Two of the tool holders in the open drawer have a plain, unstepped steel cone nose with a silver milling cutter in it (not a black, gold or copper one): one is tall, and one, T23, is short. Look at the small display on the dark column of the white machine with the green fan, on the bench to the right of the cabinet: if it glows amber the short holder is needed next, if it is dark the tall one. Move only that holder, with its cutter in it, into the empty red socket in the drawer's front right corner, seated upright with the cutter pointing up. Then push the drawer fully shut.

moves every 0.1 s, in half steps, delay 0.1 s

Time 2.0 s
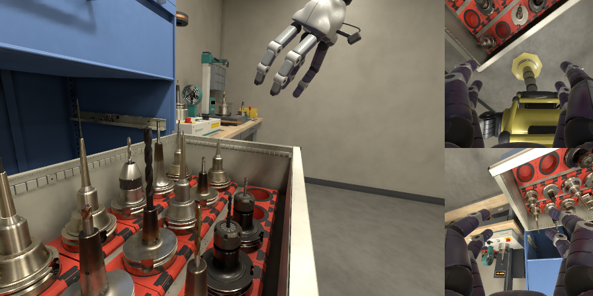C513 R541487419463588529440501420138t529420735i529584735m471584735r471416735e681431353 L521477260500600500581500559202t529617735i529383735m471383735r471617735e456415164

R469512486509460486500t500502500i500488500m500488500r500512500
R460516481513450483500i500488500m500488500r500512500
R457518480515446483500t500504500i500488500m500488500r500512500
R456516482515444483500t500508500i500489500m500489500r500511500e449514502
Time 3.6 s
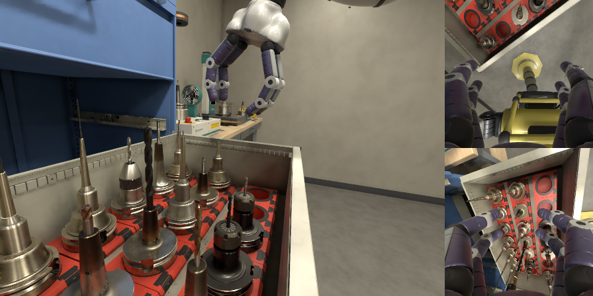C513 R505501402479597515587526458093t529440734i529559735m471559735r471441735e632447349 L521477260500600500581500559202t529617735i529383735m471383735r471617735e457415164

R453518479517444482500e433510462
R455522478515446483500
R451534481515448483500
R453558489511460486500
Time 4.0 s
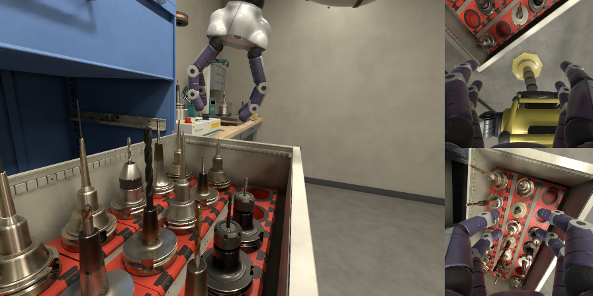C513 R496505397485597517599515501093t529440734i529559735m471559735r471441735e617451341 L521477260500600500581500559202t529617735i529383735m471383735r471617735e456415164

R456580496508472488500
R464596503503486493500
R471604508499496496500
R481604508499502496500
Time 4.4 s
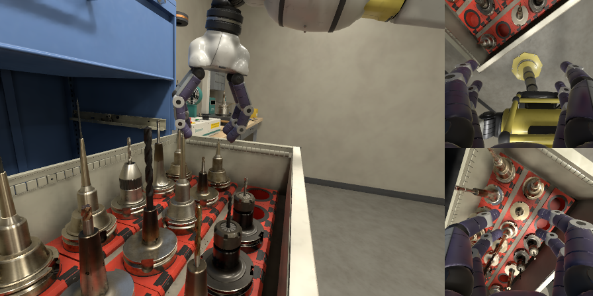C513 R487523397490598517598507521093t529440734i529559735m471559735r471441735e603461336 L521477260500600500581500559202t529617735i529383735m471383735r471617735e456415164

R489600504499502496500
R495592503499502496500
R498590502497500496500
R500588502497500496500
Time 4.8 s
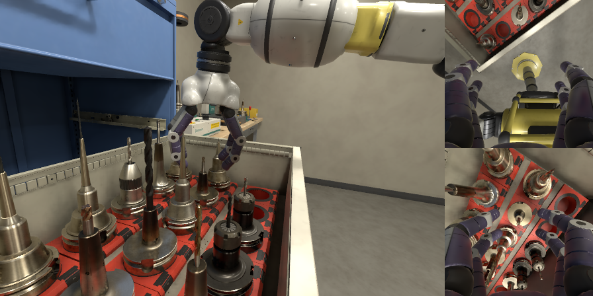C513 R485544398493599515598503520093t529440734i529559735m471559735r471441735e598473336 L521477260500600500581500559202t529617735i529383735m471383735r471617735e456415164

R498584502497500496500
R498572500497500496500
R498554500
R500530500500500498500
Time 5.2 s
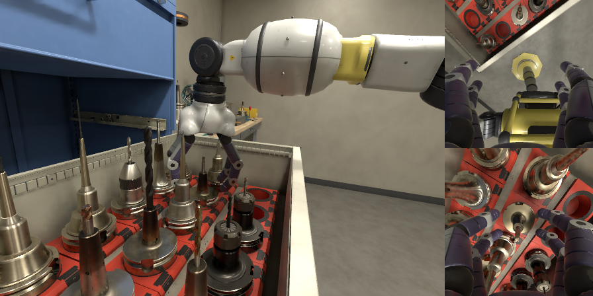C513 R485561398496599513598501520093t529440734i529559735m471559735r471441735e595483337 L521477260500600500581500559202t529617735i529383735m471383735r471617735e456415164

hold
hold
R500498500
hold
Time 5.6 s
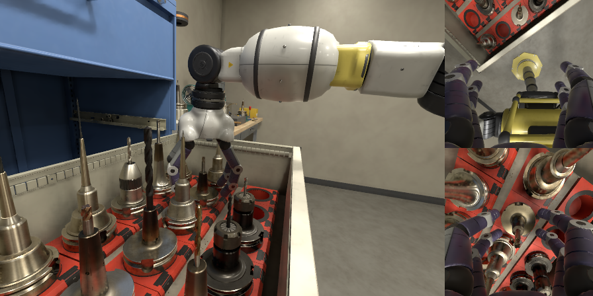C513 R485564398497599513598500520093t529440734i529559735m471559735r471441735e594486337 L521477260500600500581500559202t529617735i529383735m471383735r471617735e456415164

R498504500
R498508500
R498510498
R498510500
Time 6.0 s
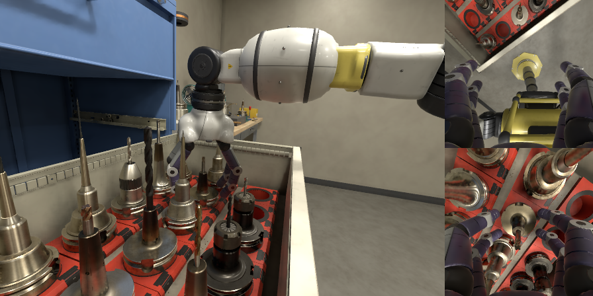C513 R485565398497599513598500520093t529440734i529559735m471559735r471441735e594486336 L521477260500600500581500559202t529617735i529383735m471383735r471617735e456415164

R500512500
R500512500
R500512500
R500510500
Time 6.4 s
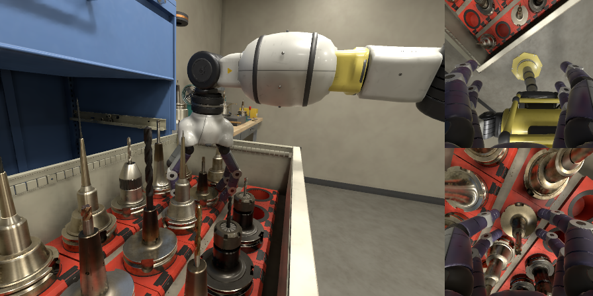C513 R485567398497599513598500520093t529440734i529559735m471559735r471441735e594487337 L521477260500600500581500559202t529617735i529383735m471383735r471617735e456415164

R500510500
R500510502
R500508500
R500506500
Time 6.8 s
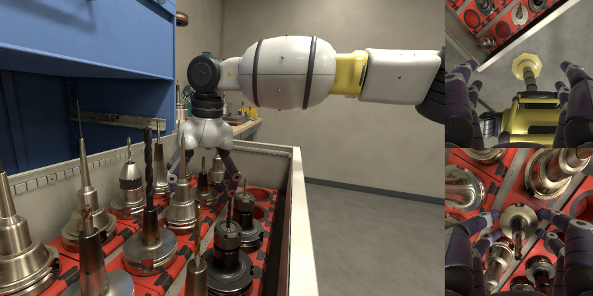C513 R485569398497599513598500520093t529440734i529559735m471559735r471441735e594488337 L521477260500600500581500559202t529617735i529383735m471383735r471617735e456415164

R500506500
R500506502t500501500i500499500m500499500r500501500
Rt500505500i500495500m500495500r500505500
R500500500
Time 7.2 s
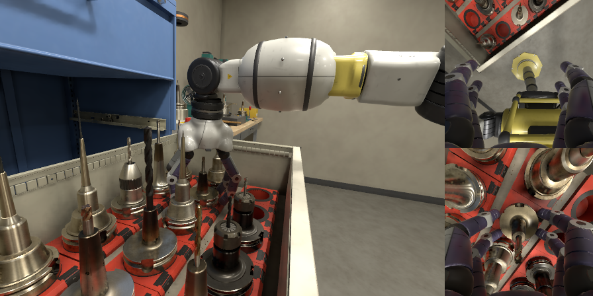C513 R485570398497599513598501520093t529441734i529559735m471559735r471441734e595489338 L521477260500600500581500559202t529617735i529383735m471383735r471617735e456415164

Rt500505500i500495500m500495500r500505500
Rt500505500i500499500m500495500r500505500
Rt500499500i500501500m500495500r500505500
Rt500499500m500495500r500505500
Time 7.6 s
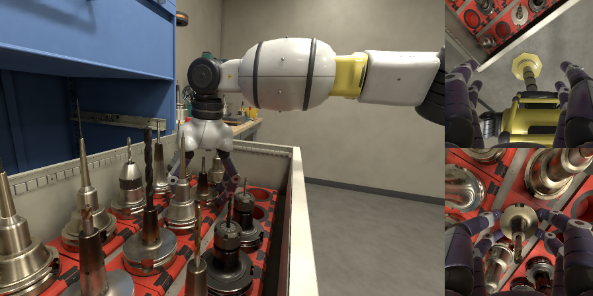C513 R485570398497599512598501520085t529445735i529556735m471554735r471446735e595489338 L521477260500600500581500559202t529617735i529383735m471383735r471617735e456415164

Rm500499500r500505500
Rt500504499i500495499m500495499r500504499
Rt500513498i500482497m500483497r500517497
Rt500521496i500470494m500471493r500528493
Rt500523496i500468493m500467492r500532492
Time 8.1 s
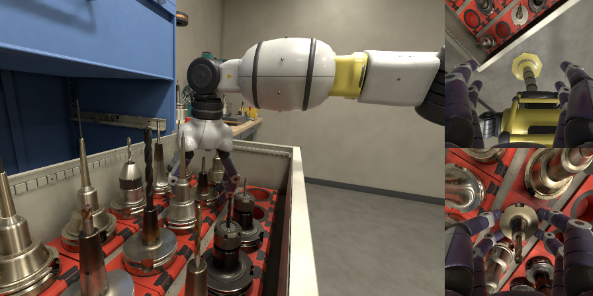C513 R485570398497599512598500520082t530447734i529554734m471551734r471450734e594489337 L521477260500600500581500559202t529617735i529383735m471383735r471617735e456415164

Rt500522495
Rm500469492r500530492
Ri500468492
R500498502
R500494500
R500490500
R500484500
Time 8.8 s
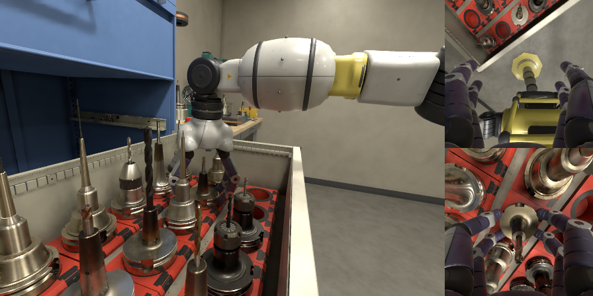C513 R485570398497599512598500520081t530447734i529554734m471550734r471451734e594489337 L521477260500600500581500559202t529617735i529383735m471383735r471617735e456415164

R500476500502500502500
R500468500
R502458500
R504450497502500502500
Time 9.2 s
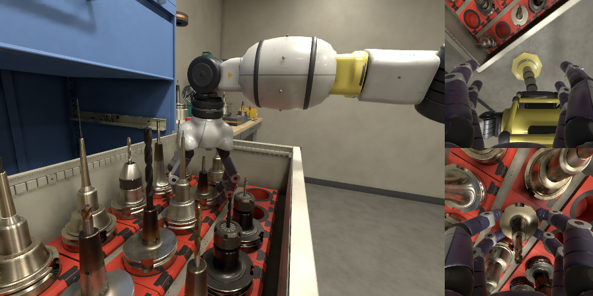C513 R485569398497599513598501520081t530447734i529554734m471550734r471452734e595488338 L521477260500600500581500559202t529617735i529383735m471383735r471617735e456415164

R504436497503500504500
R502442498503500504500
R501456496
hold
